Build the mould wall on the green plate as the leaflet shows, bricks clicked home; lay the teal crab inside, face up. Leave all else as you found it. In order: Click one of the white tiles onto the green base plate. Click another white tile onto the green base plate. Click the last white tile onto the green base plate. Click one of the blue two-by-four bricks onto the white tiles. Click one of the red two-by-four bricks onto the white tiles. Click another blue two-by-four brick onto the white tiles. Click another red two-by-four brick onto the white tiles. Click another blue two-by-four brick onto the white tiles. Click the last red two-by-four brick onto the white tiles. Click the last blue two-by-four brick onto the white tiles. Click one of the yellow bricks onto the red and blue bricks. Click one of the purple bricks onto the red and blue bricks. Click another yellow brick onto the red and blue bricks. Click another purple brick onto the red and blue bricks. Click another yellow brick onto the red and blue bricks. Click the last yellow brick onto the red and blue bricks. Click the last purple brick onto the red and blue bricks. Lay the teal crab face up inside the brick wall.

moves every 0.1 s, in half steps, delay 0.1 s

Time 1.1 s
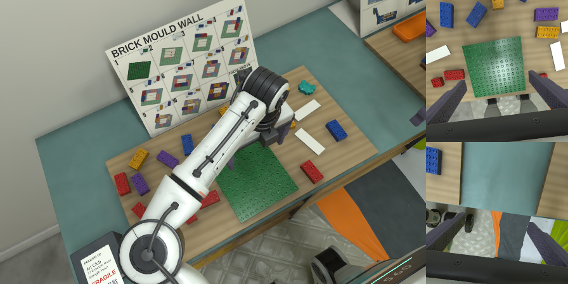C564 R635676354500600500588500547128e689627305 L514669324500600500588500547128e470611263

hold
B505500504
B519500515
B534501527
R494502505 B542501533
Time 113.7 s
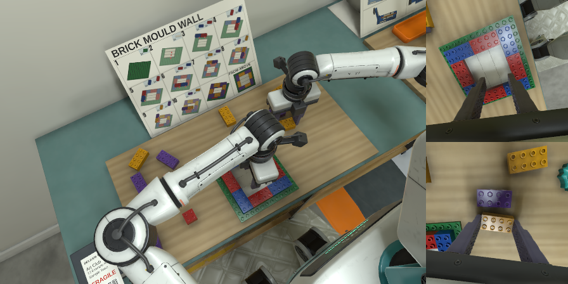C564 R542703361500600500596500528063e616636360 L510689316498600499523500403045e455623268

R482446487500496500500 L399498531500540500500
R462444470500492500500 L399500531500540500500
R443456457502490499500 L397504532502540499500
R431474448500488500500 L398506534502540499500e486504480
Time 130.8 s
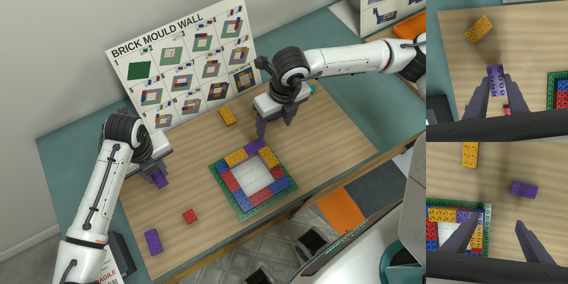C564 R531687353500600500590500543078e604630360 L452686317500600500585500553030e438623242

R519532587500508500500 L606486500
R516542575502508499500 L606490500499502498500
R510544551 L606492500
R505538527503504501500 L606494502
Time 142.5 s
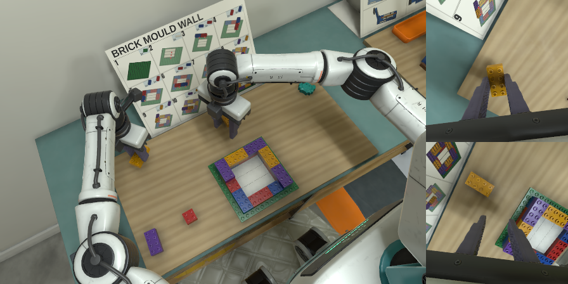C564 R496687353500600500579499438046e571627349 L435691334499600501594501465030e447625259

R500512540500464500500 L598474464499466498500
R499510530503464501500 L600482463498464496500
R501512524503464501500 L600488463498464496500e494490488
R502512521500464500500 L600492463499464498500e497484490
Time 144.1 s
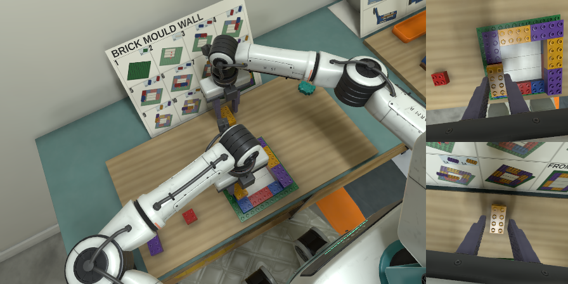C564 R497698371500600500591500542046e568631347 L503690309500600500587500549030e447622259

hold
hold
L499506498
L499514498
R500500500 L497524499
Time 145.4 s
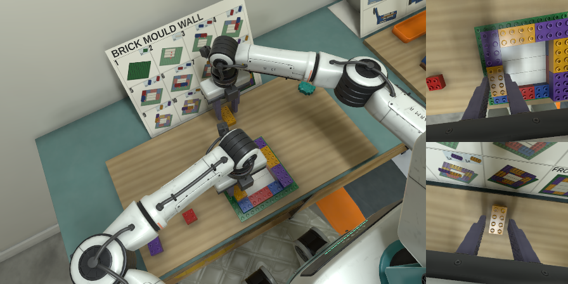C564 R497698371500600500589500545046e568631347 L502696309500600499587501549030e447625259

L499534498
L499534498
L499530498
hold
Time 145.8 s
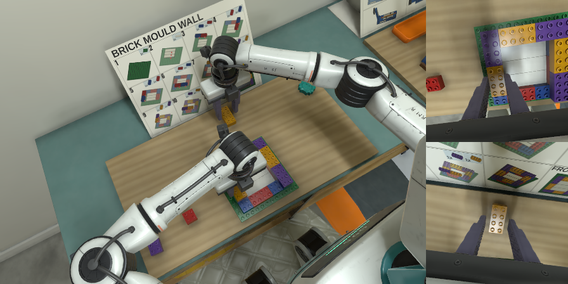C564 R497698371500600500589500545046e568631347 L502697309500600501587500549030e447626259

hold
R499512503 L499514498
R501524502500502500500 L499502498
R501526502 L499498498
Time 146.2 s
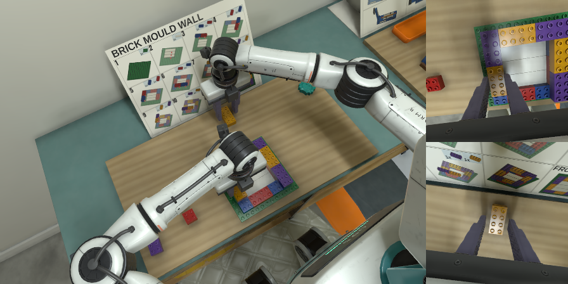C564 R497700371500600500589500545046e568632347 L502697309500600501587500549030e447626259

R501516502
R500508500
R500504500
hold
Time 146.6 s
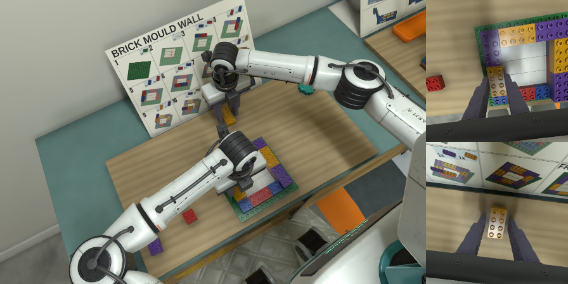C564 R497703371500600500590500544046e569634348 L502697309500600500587500549030e447626259

R500500500500500500460 L500498500500500500515
R500500500500500500460
R500500500500500500460
hold
R500500500500500500469 L500500500
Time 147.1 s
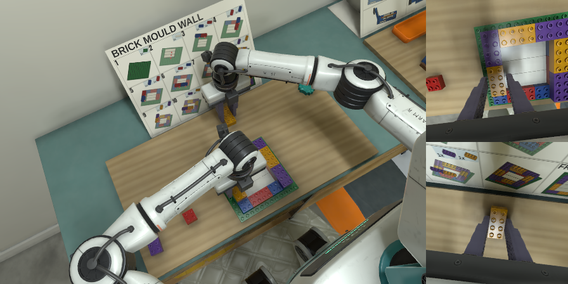C564 R497703371500600500590500544031e569634348 L502696309500600500587500549045e447626259

hold
R500488500 L500488500
R500466500 L500466500
R504448494500508500500 L482452491
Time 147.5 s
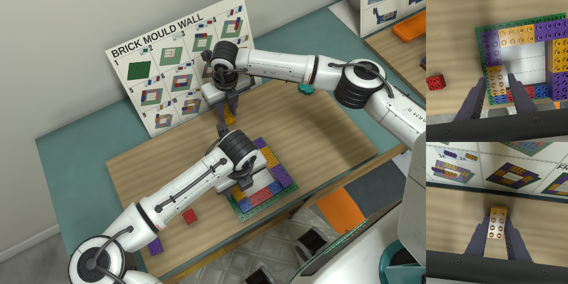C564 R497701371500600500590500544031e569633348 L502694309500600500587500549045e447625259

R509444482500524500500 L451452473500502500500e473474451
R513450469500534500500 L424462460500504500500e463478427
R518460455500536500500 L412478455497504499500
R523470448497536499500 L409490452497504499500
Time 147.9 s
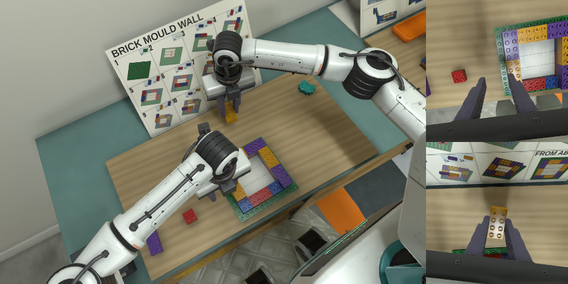C564 R499690366500600501596500527031e572628350 L490685303500600501588500547045e441620249

R526476444497538499500 L409498452498504501500
R527482442499538498500 L408502450
R527486442499538498500 L406508451498504501500
R527490442497538499500 L407514453500504500500
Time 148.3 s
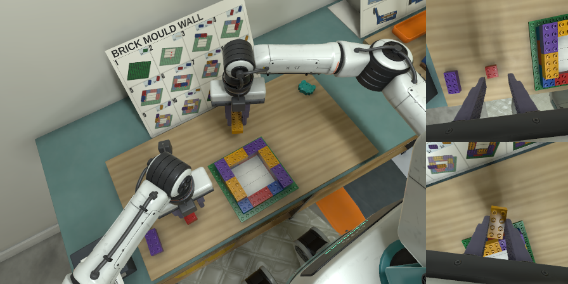C564 R505685354500600501600500499031e579626353 L470685292500600500589500545045e435622229

R527492442497538499500 L409520454501504502500e496508417
R526494440498536501500 L415528456
R526494440500536500500 L421538459498502501500
R527498442499538498500 L437546469498504501500
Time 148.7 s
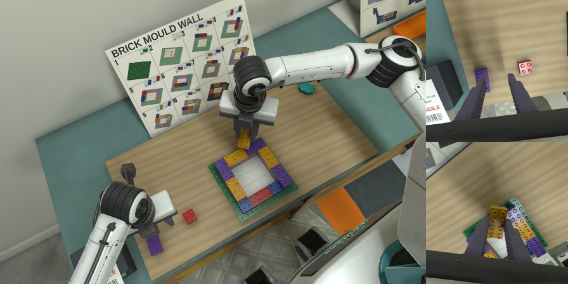C564 R511683341499600501596501472031e584626355 L451690283500600501591499542045e434625211

R527500442497538499500 L464546482
R527502442497538499500 L485534492
R527502442499538498500 L495514498
R526504440499538498500 L497504499
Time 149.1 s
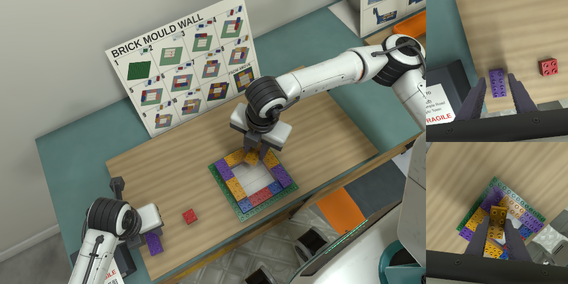C564 R516683329500600500584500445031e586626356 L444698279500600500591500541045e434629205

R526508440500538500500
R526512440498538501500
R527516442498536501500
R524520450499534498500
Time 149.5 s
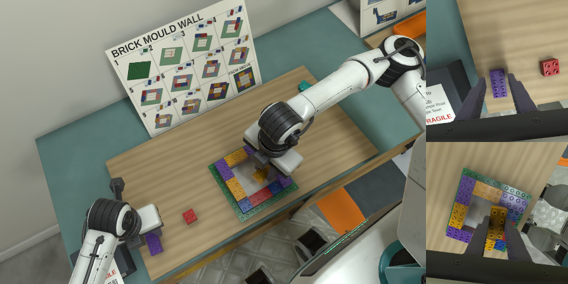C564 R522685316500600500565501424031e585626356 L444698279500600500591500541045e434629204

R516526461499532498500
R510524475497522499500
R504512491498510501500
hold
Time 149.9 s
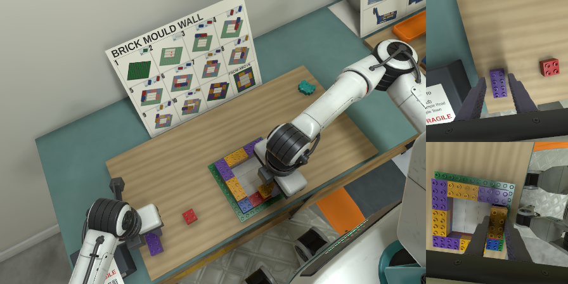C564 R525690308500600500549500413031e583629355 L444698279500600500591500541045e434629204

R500500500
hold
R500504500
R500512500
R501520502
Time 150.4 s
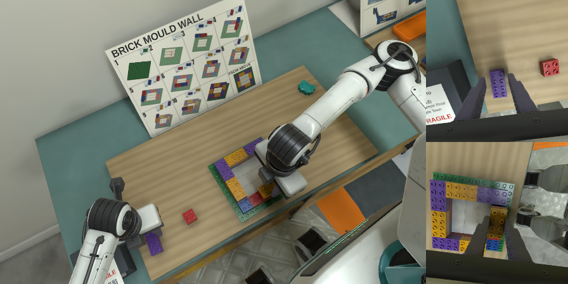C564 R525691308500600500549500413031e584629355 L444698279500600500591500541045e434629204

R501526502500502500500
R502524504
R501516502
R502506499
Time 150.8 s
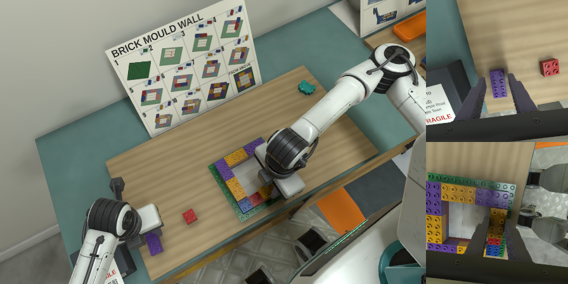C564 R526696309500600500548500412031e584632356 L444698279500600500591500541045e434629204

R503502496
L500500500
R500502500
R498512501
R498528501
